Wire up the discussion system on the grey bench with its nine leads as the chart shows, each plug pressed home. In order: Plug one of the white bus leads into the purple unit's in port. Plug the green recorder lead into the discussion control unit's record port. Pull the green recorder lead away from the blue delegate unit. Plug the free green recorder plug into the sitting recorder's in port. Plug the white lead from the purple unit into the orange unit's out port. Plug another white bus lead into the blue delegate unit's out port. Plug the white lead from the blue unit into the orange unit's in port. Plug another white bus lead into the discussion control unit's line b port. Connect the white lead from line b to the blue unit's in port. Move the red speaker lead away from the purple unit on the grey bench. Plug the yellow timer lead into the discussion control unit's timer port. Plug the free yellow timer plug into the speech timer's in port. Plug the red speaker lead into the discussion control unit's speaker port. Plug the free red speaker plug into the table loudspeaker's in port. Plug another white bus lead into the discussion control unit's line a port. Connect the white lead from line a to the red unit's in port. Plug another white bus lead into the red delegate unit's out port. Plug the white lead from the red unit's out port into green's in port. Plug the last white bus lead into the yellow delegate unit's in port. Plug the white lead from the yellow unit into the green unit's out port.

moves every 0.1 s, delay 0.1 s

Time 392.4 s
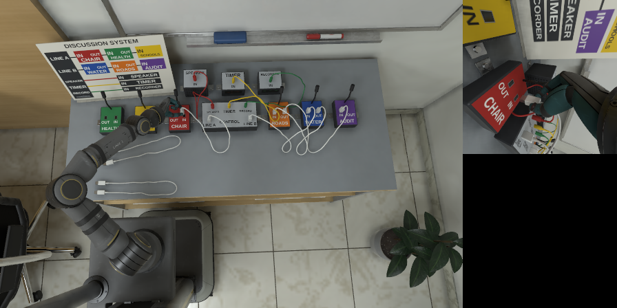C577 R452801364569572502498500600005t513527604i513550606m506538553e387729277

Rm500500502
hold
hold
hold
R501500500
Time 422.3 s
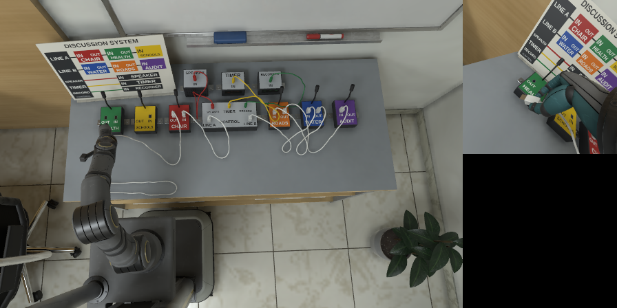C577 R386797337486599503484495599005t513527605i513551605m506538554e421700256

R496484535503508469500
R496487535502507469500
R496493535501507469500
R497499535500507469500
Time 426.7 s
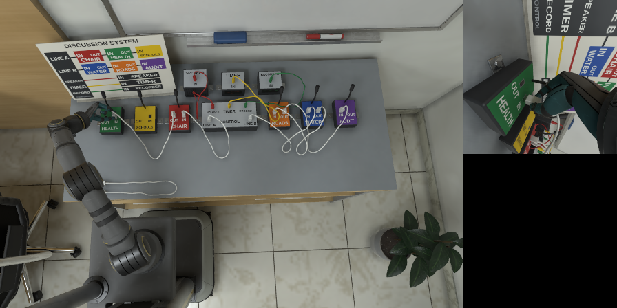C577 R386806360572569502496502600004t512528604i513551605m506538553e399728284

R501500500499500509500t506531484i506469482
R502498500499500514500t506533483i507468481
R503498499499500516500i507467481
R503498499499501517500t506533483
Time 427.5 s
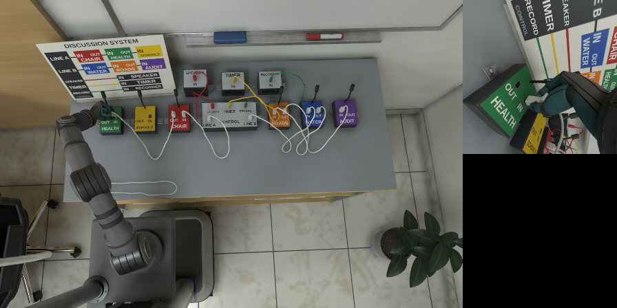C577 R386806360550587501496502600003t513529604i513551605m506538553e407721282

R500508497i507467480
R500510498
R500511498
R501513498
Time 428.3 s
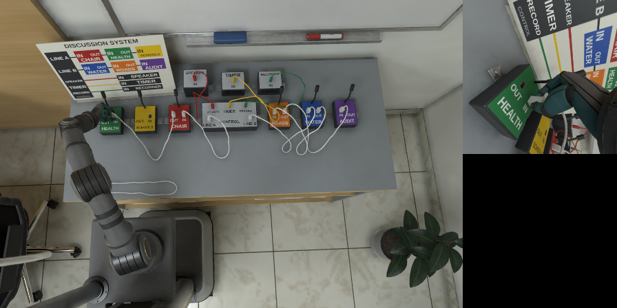C577 R386808360548588501496501600002t511530604i513551605m506538553e407721282

hold
hold
R500500501500500500500
hold
hold
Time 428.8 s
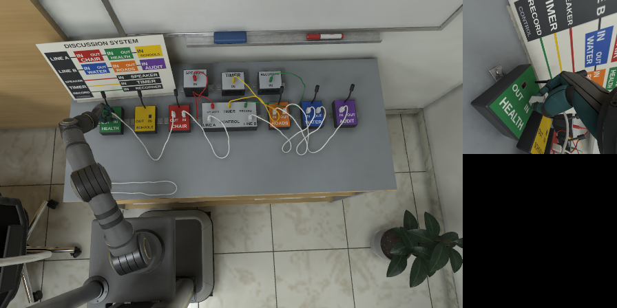C577 R385808360548588502496500600002t510530603i513552606m506538553e407721282

hold
R501500500500500500500
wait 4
R501500500
hold
hold
hold
Rt504520492i504478491
Rt501504499i501496499
Rt500499500i500501500
Rt500499500i500501500
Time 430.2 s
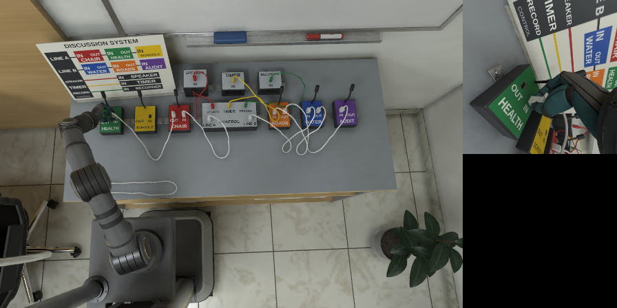C577 R386808360548588502496500600003t510529604i513553606m506538553e407721282

Rt500498500i500501500
Rt500498500i500502500
Rt501492500i500506499m500499502
Rt502493500m500499506
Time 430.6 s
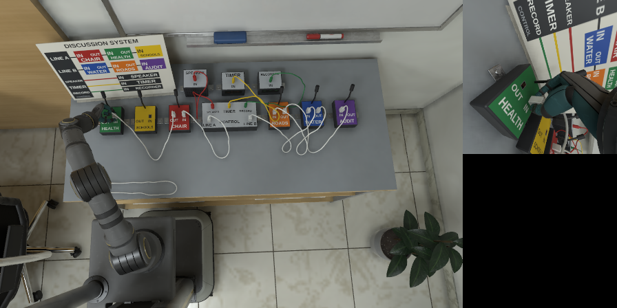C577 R386808360548588502496500600008t510527604i513556606m506538553e407721282

Ri500502500m500499506
Rm499500505
Rm499500504
Rt501500501m500500502
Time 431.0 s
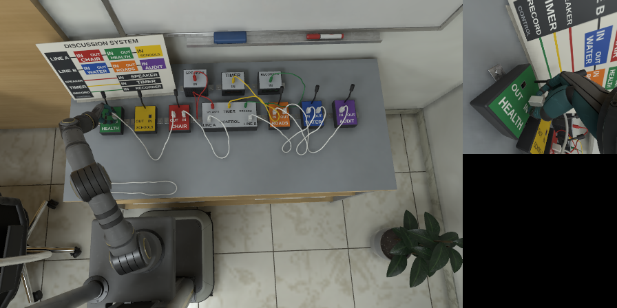C577 R386808360548588502496500600015t512520604i513559606m505536560e407721282

R499496499m500500502
R496488498
R490477493502500502500
R482467484509500507500
R475462474516500512500
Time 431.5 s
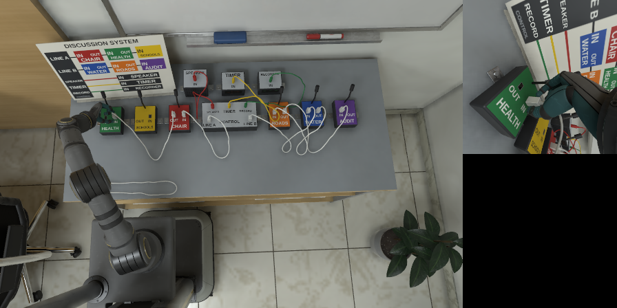C577 R384805359548588502496500600015t513520605i513559606m505536562e407720281

R469466465520500517500
R467473459520499521500
R466481456518498524500
R466487454515496526500
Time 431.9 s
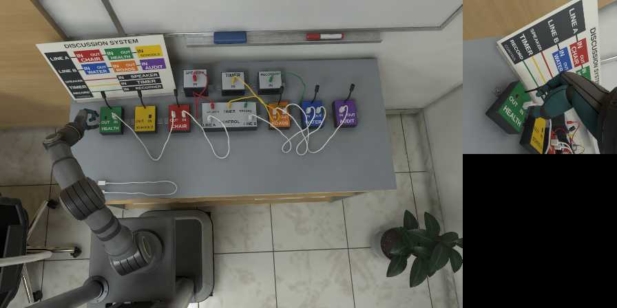C577 R374793349531593521498478598015t513520605i513559606m505536562e408709268

R465492454512495528500
R465495453508494529500
R466497454505494530500
R467499455501493530500
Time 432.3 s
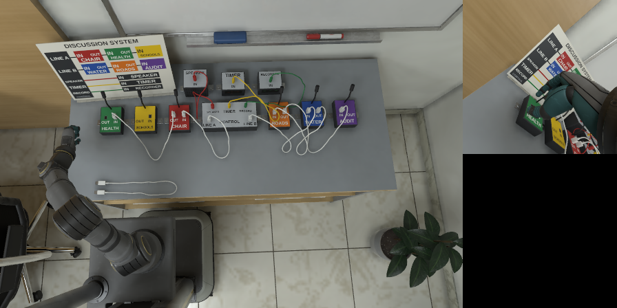C577 R360790333499593538502462593015t513520605i513559606m505536562e409702257

R467501455497493530500
R467503456493493530500
R467505456490493529500
R468506457487493528500
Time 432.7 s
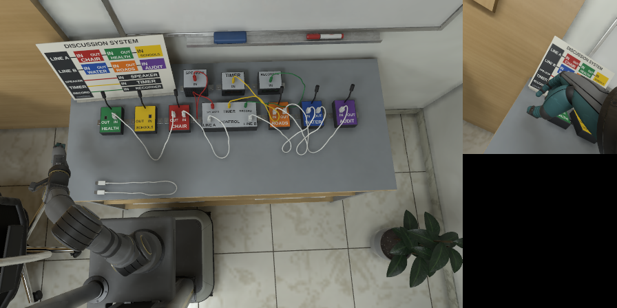C577 R347790317464587535507466594015t513520605i513559606m505536562e411700252

R467507457484493526500
R469508460482494524500
R474508467483495519500
R481507475486497514500
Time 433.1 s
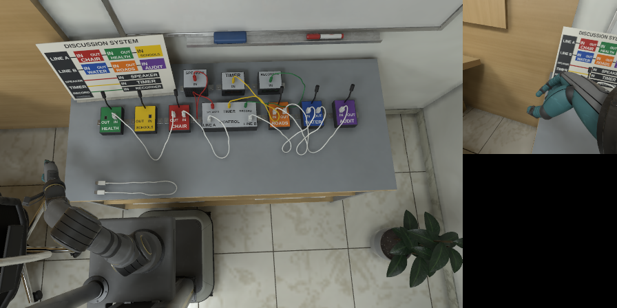C577 R335792301436575516508485599015t513520605i513559606m505536562e410700252

R488506485490498508500
R493504491494499505500
R497502497
hold
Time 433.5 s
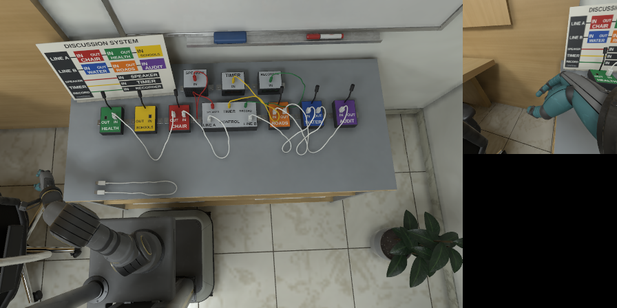C577 R329794293426567505506499600015t513520605i513559606m505536562e409701254

hold
hold
B500498500
B500490500
B500478500
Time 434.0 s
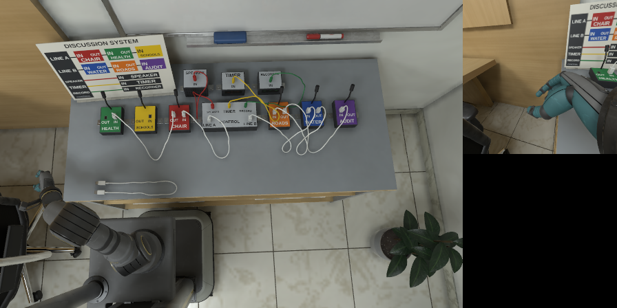C577 R329794293426567504506500600015t513520605i513559606m505536562e409701254

B499464500
B499452500
B499442501
B499436501
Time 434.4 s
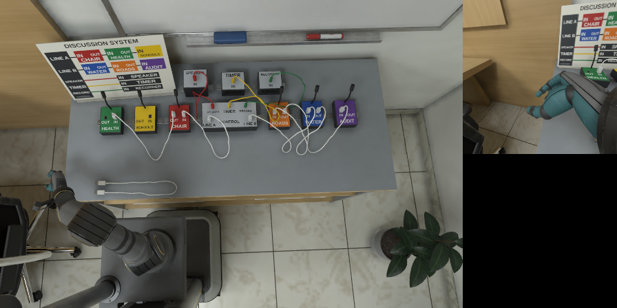C577 R342794293426567504506500600015t513520605i513559606m505536562e422701254

B499434500
B499434500
B500437500
B500444501
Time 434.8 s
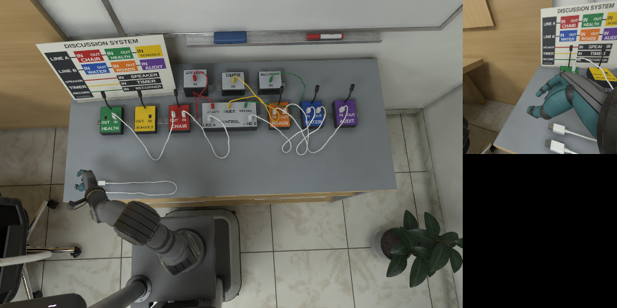C577 R368794294426567504505500600015t513520605i513559606m505536562e448701255

B499453501
B499465500
B500478500
hold
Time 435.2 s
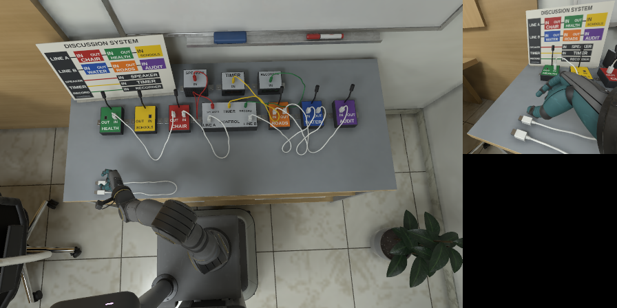C577 R388794295426567504505500600015t513520605i513559606m505536562e468701256

hold
hold
hold
hold
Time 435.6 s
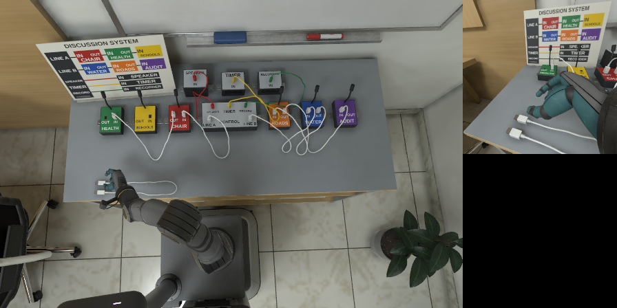C577 R390794295426567504505500600015t513520605i513559606m505536562e470701256

R505505501
R507513501
R507524501
R503532501
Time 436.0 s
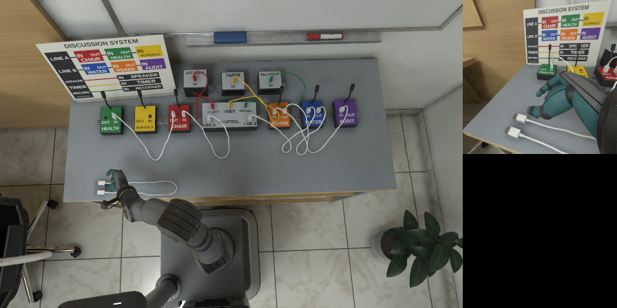C577 R391796295426567504505500600015t513520605i513559606m505536562e470702258

R499533501
R497528501
R497518500
R498510500
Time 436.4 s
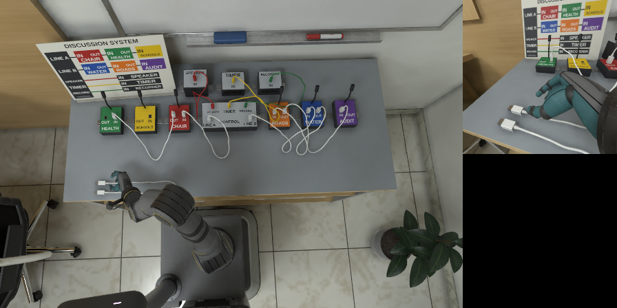C577 R391807295426567504505500600015t513520605i513559606m505536562e464709267

hold
R500501501
hold
hold
hold
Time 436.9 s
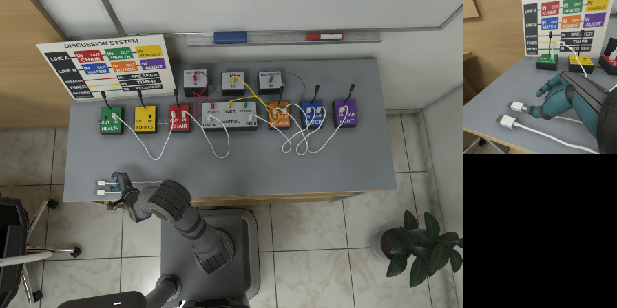C577 R390809295426567504505500600015t513520605i513559606m505536562e462711269

R495504501500499500500
R489509501500498500500
R481515502500497500500
R477518502500496500500
R478518502
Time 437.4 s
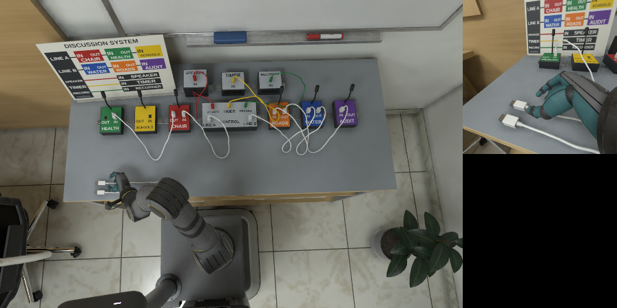C577 R387812295426567502503500600015t513520605i513559606m505536562e459714272

R483515501500498500500
R490510500
R495506500
hold
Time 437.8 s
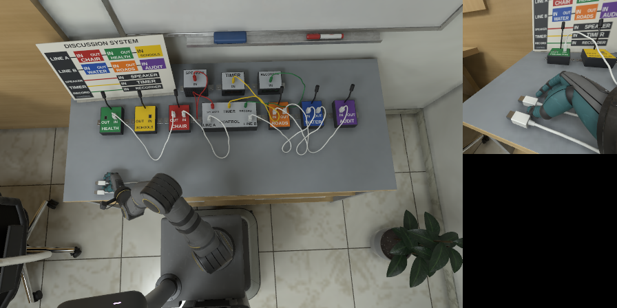C577 R380818296426567500500500600015t513520605i513559606m505536562e454720275

hold
hold
Rt499506500i500494500
hold
Rt499506500i500493500
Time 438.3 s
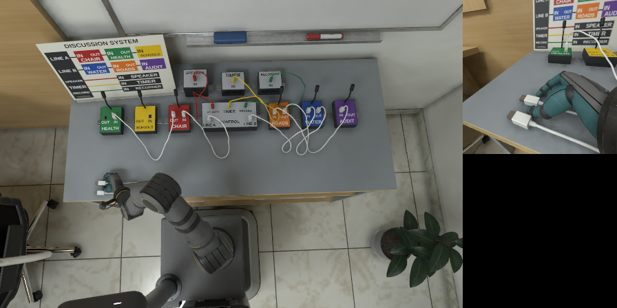C577 R380818295426567500500500600013t514521605i513558606m505536562e454721275

Rt499506499i500493499
Rt499506499i500493499
Rt499503499i500496499
Rt500507498i501492498m500500499
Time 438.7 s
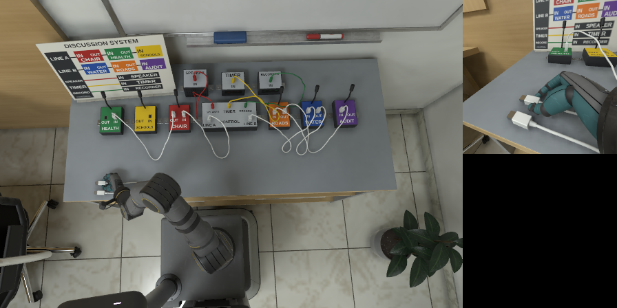C577 R379818296426567500500500600005t513526605i513552606m505536562e454721275

Rt500512496i502488496m500500497
Rt500513495i502486495
Rt501513496m500500497
Rm500500497
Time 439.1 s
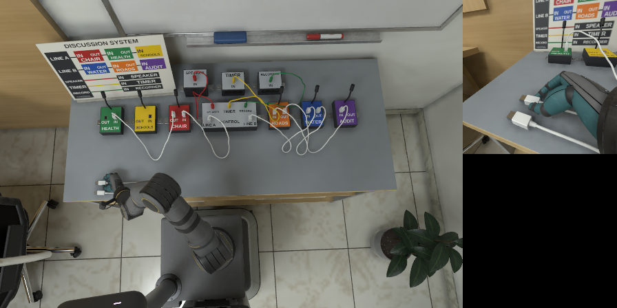C577 R379818296426567500500500600004t513528604i513551606m505536560e454721275

hold
Rm500500497
hold
R502495502500500500500
R504485505m500500498
R507476510505502496500t501511497i502488496m500500498
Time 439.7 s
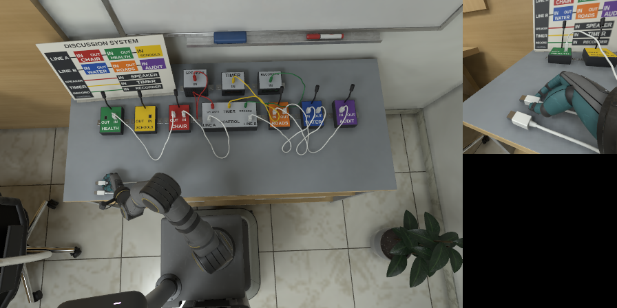C577 R380818296426567500500500600004t513527604i513551606m505537555e454721275

R510472515512506490500t500507498i501492498m500501498
R512474519518509484500t500506498i501493498
R514476522520511480500t500507498m500500501
R515479525520512478500t501509498i502491497m500500501
